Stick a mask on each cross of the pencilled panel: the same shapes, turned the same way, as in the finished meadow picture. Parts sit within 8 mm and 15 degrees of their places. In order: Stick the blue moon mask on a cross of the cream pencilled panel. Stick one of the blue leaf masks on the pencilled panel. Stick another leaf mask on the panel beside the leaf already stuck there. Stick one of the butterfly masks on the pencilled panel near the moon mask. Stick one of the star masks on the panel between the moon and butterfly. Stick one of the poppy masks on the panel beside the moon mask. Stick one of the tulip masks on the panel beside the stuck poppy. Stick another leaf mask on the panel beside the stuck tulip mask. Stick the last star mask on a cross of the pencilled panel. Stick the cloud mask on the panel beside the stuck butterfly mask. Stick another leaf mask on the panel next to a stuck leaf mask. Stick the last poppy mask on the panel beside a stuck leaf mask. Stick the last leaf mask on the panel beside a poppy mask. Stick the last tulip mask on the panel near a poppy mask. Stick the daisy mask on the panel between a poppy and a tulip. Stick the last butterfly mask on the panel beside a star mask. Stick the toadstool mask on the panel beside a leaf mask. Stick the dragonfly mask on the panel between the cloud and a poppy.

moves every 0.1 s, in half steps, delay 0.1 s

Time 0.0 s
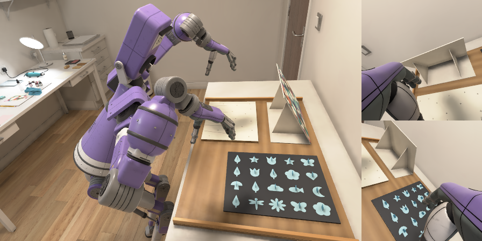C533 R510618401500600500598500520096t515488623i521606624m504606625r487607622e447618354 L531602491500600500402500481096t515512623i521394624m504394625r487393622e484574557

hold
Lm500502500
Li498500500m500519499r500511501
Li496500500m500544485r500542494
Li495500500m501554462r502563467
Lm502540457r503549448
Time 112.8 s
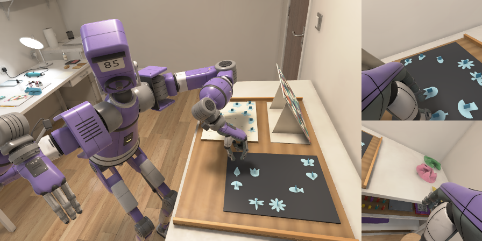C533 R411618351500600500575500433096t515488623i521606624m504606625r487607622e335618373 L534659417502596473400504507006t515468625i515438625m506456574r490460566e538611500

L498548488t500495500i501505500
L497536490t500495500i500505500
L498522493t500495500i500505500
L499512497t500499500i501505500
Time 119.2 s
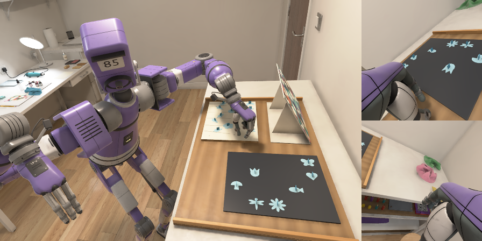C533 R411618351500600499575500433096t515488623i521606624m504606625r487607622e335617373 L548657443494599485420504560007t515469624i516438625m507456573r490460566e524614540

L529500378511444489500e588474326
L513500385513444490500e563474317
L499502394514446491500e539478318
L488506416512454492500
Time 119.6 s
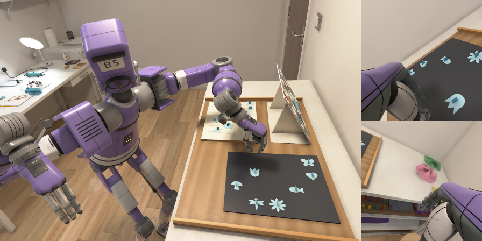C533 R411618351500600499575500433096t515488623i521606624m504606625r487607622e335618373 L552657418504600494403506524007t515469624i516438625m507456574r490460566e538609503

L483508440509466495500
L486508469505480498500
hold
hold
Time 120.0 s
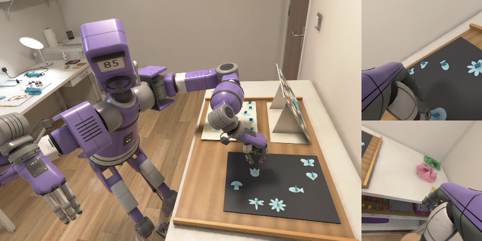C533 R411618351500600500575500433096t515488623i521606624m504606625r487607622e335618373 L549659410507600499401507508007t515469624i516438625m507456574r490460566e538609487

hold
L500524500t500498500i500502500
L500546500t500495500i500504500
L500548500500502500500
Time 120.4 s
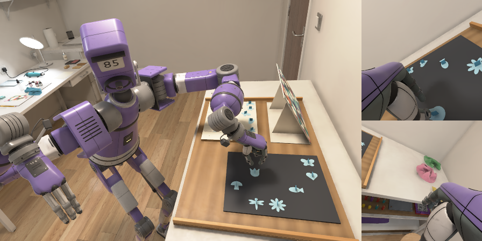C533 R411618351500600500575500433096t515488623i521606624m504606625r487607622e335618373 L549663410507600499401507508004t515467624i516440625m507456574r490460566e538611487

L500536500t500496500i500504500
L500524500t500496500i500504500
L500512500t500496500i500504500
Lt500496500i501505500
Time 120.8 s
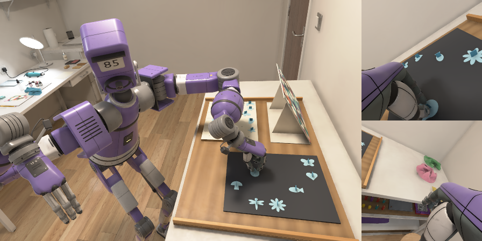C533 R411618351500600500575500433096t515488623i521606624m504606625r487607622e335618373 L549669410507600499401507509000t515463624i516444625m507456574r490460566e538614487

Lt500501500i500505500
Lt500498499i500501499
Lt501493498i501504498m500500498r500500498
Li501504498m500500497r500500497
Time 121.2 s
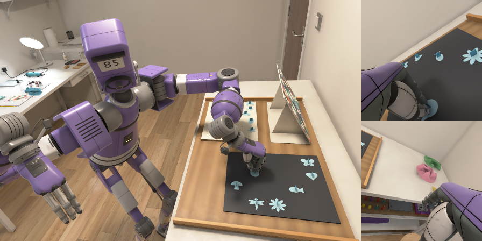C533 R411618351500600500575500433096t515488623i521606624m504606625r487607622e335618373 L549669410507600498401507509000t515462624i517448625m507456574r490460566e538614487

Li501505498m500500497
Lm500500497r500500497
Li501506498m500500497r500500497
L500494500m500500497
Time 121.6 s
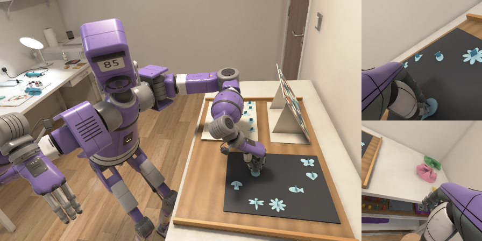C533 R411618351500600500575500433096t515488623i521606624m504606625r487607622e335618373 L549669410507600498401507509000t515460624i517447625m507456570r490459562e538614487

L501484503m500500497r500499497
L505470519e501480520
L511458543503504499500e500470543
L516452573505512498500
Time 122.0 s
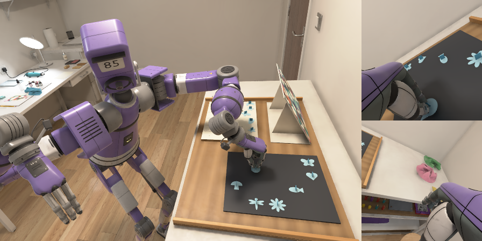C533 R411618351500600500575500433096t515488623i521606624m504606625r487607622e335618373 L550664413508600499401508509000t515460624i517448625m507456567r490458559e538612489

L521456599507520498500
L516474612506534500500
L511490609504548500500
L501500595502556501500
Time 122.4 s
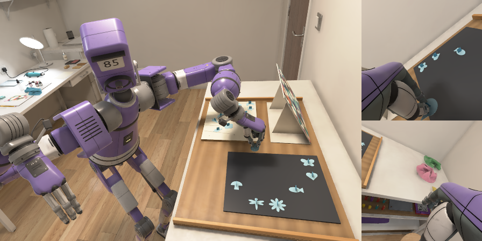C533 R411618351500600500575500433096t515488623i521606624m504606625r487607622e335618373 L554657434509600501405508529000t515460624i517448625m507456566r490458558e536609512

L495500578500558500500
L491500561500558500500
L490500554499558502500
L488500547499558502500
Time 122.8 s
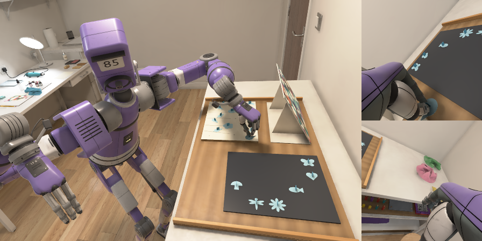C533 R411618351500600500575500433096t515488623i521606624m504606625r487607622e335618373 L552657451509600497429508570000t515460624i517448625m507456566r490458558e520614545

L488500542499558502500
L486500535499558502500
L484500530499558502500e471512525
L482502529499560502500e479512515
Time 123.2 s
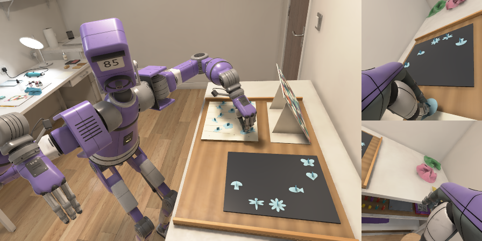C533 R411618351500600500575500433096t515488623i521606624m504606625r487607622e335618373 L549657459506600493464508593000t515460624i517448625m507456566r490458558e511616554

L481502527499560504500e489506506
L480500522500558504500e499500497
L479500520501558503500e509500493
L480502518501558503500
